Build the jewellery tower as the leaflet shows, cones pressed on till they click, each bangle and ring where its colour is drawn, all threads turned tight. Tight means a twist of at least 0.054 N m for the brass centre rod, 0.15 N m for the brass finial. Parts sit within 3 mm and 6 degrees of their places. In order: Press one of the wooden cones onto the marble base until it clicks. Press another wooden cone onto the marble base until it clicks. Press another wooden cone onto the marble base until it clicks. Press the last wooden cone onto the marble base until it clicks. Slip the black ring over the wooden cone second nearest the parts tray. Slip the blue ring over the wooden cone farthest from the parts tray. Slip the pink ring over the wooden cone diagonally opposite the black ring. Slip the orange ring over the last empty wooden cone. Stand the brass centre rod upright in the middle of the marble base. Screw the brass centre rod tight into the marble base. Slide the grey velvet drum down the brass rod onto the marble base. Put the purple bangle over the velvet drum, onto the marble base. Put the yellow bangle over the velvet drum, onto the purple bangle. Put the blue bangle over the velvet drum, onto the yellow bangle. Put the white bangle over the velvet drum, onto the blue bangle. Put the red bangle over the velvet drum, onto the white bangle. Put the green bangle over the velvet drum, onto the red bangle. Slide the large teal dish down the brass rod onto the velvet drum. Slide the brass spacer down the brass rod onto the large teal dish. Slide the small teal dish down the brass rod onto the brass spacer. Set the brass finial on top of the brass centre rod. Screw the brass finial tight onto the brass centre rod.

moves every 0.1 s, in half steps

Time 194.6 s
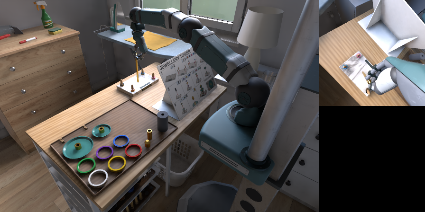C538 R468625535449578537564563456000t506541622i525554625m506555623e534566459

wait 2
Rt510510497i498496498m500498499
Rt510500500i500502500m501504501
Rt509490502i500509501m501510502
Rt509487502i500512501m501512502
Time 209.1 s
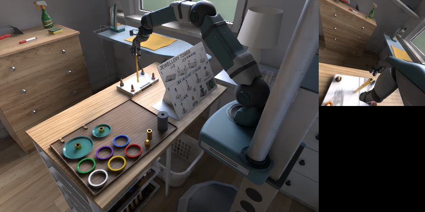C538 R468627535488598482460512591061t515509624i524585625m507585625e543550454

R500482500e500480500
R500470500e500470500
R500462500e500462500
R500452500e500454500
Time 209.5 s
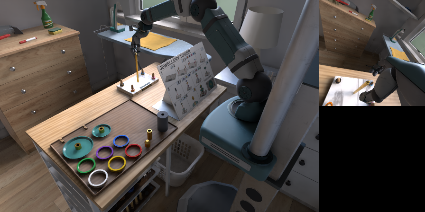C538 R468620535488598482460512591061t515509624i524585625m507585625e543544454

R500446500e502450499
R500444500e502452499
R500450500e502454499
R500454500e502456499
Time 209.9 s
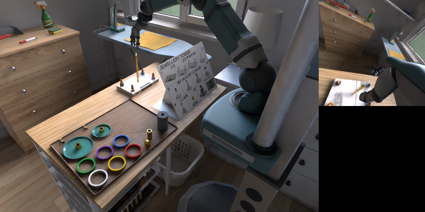C538 R468609535488598482460512591061t515509624i524585625m507585625e544534454

R500458500e500456500
R500456500e500456500
R502456499e500456500
R500458500e500458500
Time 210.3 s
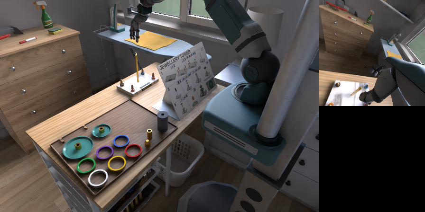C538 R468599535488598482460512591061t515509624i524585625m507585625e544525454

R500456500e500458500
R500458500e500458500
R500460500e500458500
R500458500e500458500
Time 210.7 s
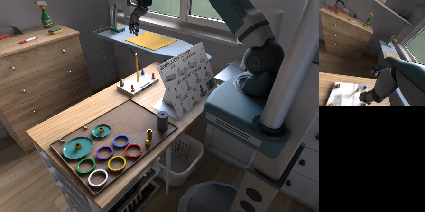C538 R468591535488598482460512591061t515509624i524585625m507585625e544516454

R500458500e500458500
R500458500e500458500
R500460500e500458500
R500456500e500456500
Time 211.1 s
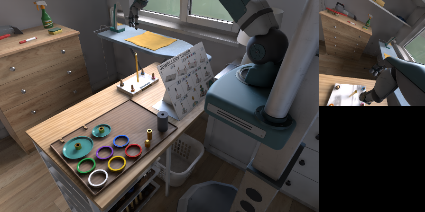C538 R468582535488598482460512591061t515509624i524585625m507585625e544507454

R500454500e500456500
R500456500e500456500
R500456500e500456500
R500456500e500456500
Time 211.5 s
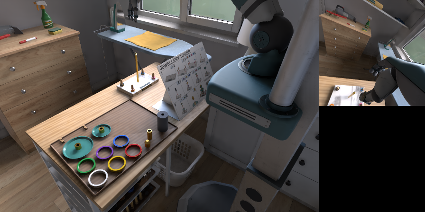C538 R468573535488598482460512591061t515509624i524585625m507585625e544498454

R500460500e500456500
R502468499e498458501
R500480500e498470501
R500490500
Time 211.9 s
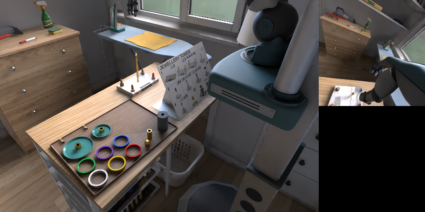C538 R468567535488598482460512591061t515509624i524585625m507585625e543490454

hold
hold
hold
hold
R495496484502494499500
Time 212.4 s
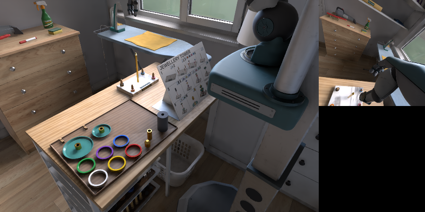C538 R468567535488598482460512591061t515509624i524585625m507585625e543490454

R487498465505486497500
R482510438509478496500
R480528420511472495500
R481540412513468494500
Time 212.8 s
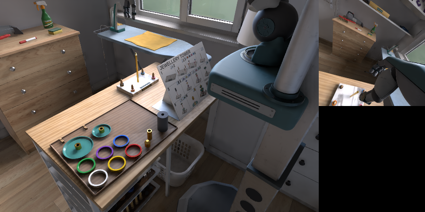C538 R465569524493599486448508585061t515509624i524585625m507585625e543485448

R485546410513466494500
R489550409513466494500
R494552409514468496500
R499554410514468496500
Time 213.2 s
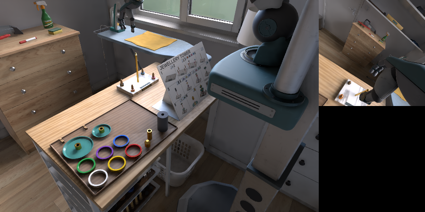C538 R463580506499600496429502570061t515509624i524585625m507585625e543480441

R502556411516466495500
R508558412516466495500
R510558413516468495500
R516560414516468495500
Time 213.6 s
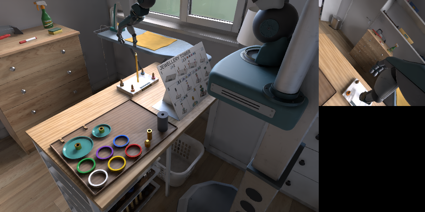C538 R465592489502600508414498552061t515509624i524585625m507585625e542478436

R519560414516468495500
R524562416516468495500
R530564417517470496500
R532564417517470496500
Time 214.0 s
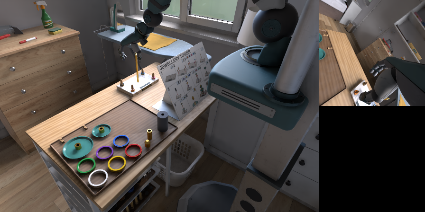C538 R471604472502598520405495530061t515509624i524585625m507585625e538479432

R538566419517468496500
R542566421519468497500
R547568422518468498500
R551568424518470498500
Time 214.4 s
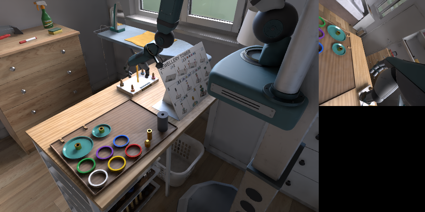C538 R479618457497594533400495507061t515509624i524585625m507585625e531484430

R557568425518470498500
R559568429518470498500
R563568431518470498500
R568568435518472498500
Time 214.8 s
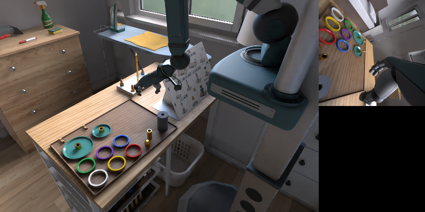C538 R492632443490589545401497485061t515509624i524585625m507585625e520496429

R569566441519474500500
R562558453514478500500
R551546465512484500500
R534532478507490500500
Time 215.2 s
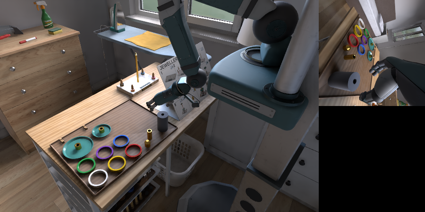C538 R504644433483584552405499469061t515509624i524585625m507585625e509515428

R520520487504494500500
hold
R502502499
hold
hold
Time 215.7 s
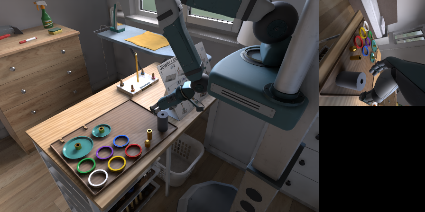C538 R507646431481583553406500467061t515509625i524585625m507585625e508520427

R500514500
R500530500
R500542500
R500544500
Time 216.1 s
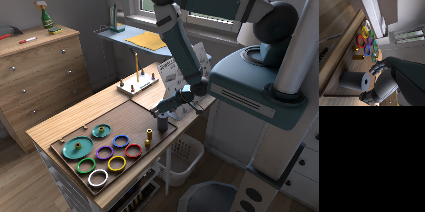C538 R507651432481583553406500467061t515509624i524585625m507585625e506526428

R500538500
R500526500
hold
hold
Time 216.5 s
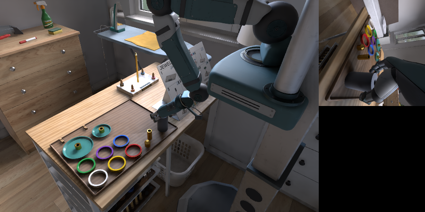C538 R507657432481583553406500467061t515509625i524585625m507585625e505532428

R502500499
hold
Rt500506500i500494500m500494500
Rt500503500i500499500m500499500
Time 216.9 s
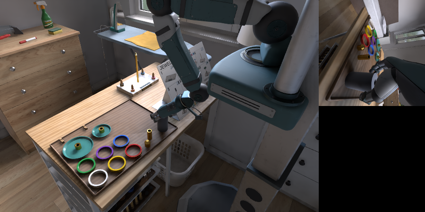C538 R507657432481583553406500467059t515510625i524583625m507584625e505532428

Rt501511499i500495500m500495499
Rt500504500i500495500m500495500
Rt500504500
Rt500498500i500495500m500499500
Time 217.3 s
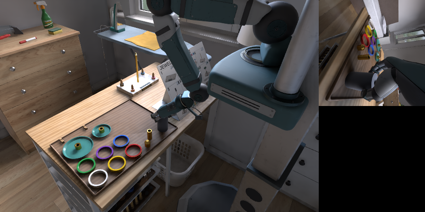C538 R507657432481583553406500467047t515516624i524578625m507578625e505532428

Rt500504500i500498500m500498500
Rt501515497i499494499m500494498
Rt502525495i499490498m499489497
Rt502526494i499489498m499488497
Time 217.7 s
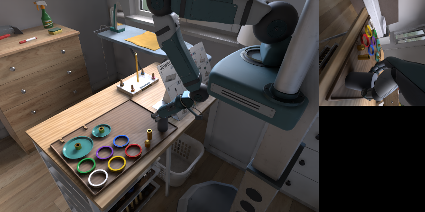C538 R507657432481583553406500467043t516518624i523576625m507577625e505532428

R500496500t501526494i499486498m499486497
R500480500
R497458502
R482432509t501525494i499488498m500488497
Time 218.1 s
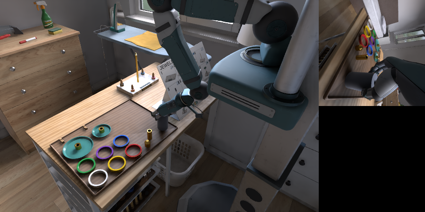C538 R507653432481583553406500467042t516518624i523575626m506577625e506528428

R469416518500502500500t501522495i499489498m500489497
R454412532500504500500t501520495i499490498m500490497
R443416544500506500500t501519496i499491498
R435422554500508500500t500518496m500491497
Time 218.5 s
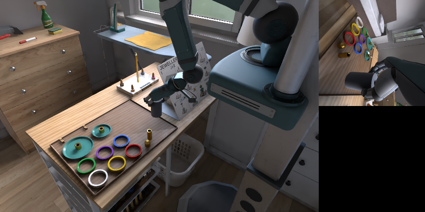C538 R498636437483583554405500469043t516518624i523575625m506577625e514504428

R432428560500510500500m500491498
R432434565500510500500t500519496
R434440571500510500500t501521496i500490499m499490498
R438444578500512500500
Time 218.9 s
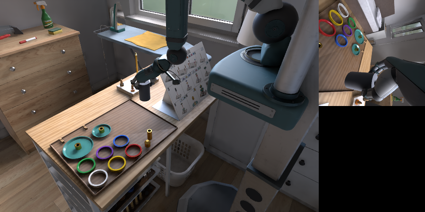C538 R484622450487583555403500476043t515518624i524576625m507577625e525489428

R441446583501512502500t501522495i499489498m500489497
R445450588501512502500t501521496m500489497
R449452590500512500500t501519496i499490498
R455456596500514500500m499490497
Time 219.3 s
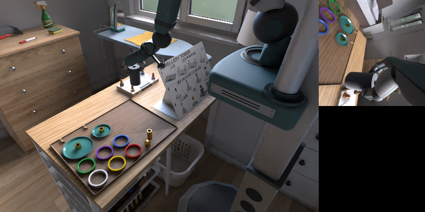C538 R472612468492583556401500485043t515518624i524575625m507577625e532484432

R461458599501514502500i499491498
R469462603501514502500t501519496
R473464606500514500500
R481468607500514500500
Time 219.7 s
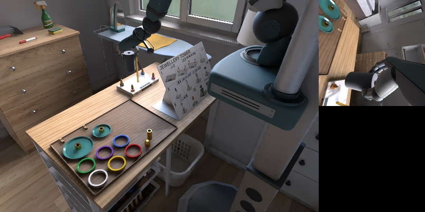C538 R464604489497583556400500495043t515518624i523575625m506577625e534485437

R488472610500514500500t501521495i499490498m500490497
R496474612501516502500t501522495m500489497
R503478612501516502500
R509484611501516502500i499489498
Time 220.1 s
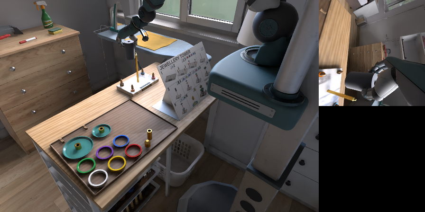C538 R463599512504583556400500506043t515518624i523575625m506577625e536489445

R515490609500514500500
R520498594502512499500
R522506574503510501500
R516510547501508502500
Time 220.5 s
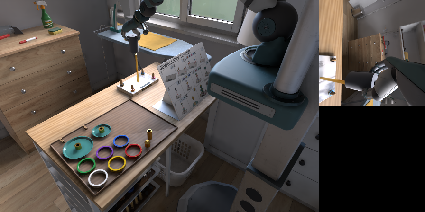C538 R466599531509583556401500515043t515518624i523575625m506577625e537495453

R510510522
R504508507
R501502502
hold
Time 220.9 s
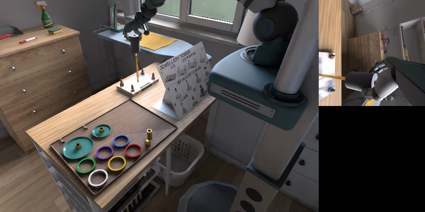C538 R467600534510583555402500517043t515518624i523575625m506577625e537497455

hold
R500514500502498499500
R499526498503496498500
R499532498
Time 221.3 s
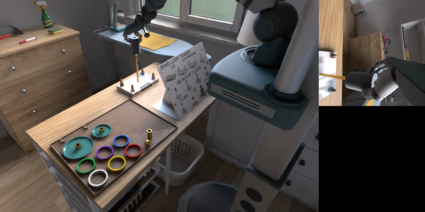C538 R467604534510582557401501516043t515518624i523575625m506577625e536498456

R500530500
R502534499
R502540499
R500558500
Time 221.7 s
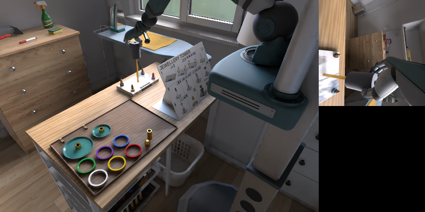C538 R467611534510582557401501516043t515518624i523575625m506577625e534503457

R500580500
R500592500
R500594500
R499594498
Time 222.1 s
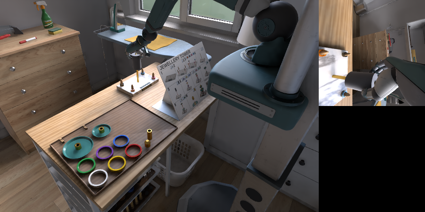C538 R467630534510582557401501516043t515518624i523575625m506577625e531516461

R499594498
R499592498
R502586499
R502566499
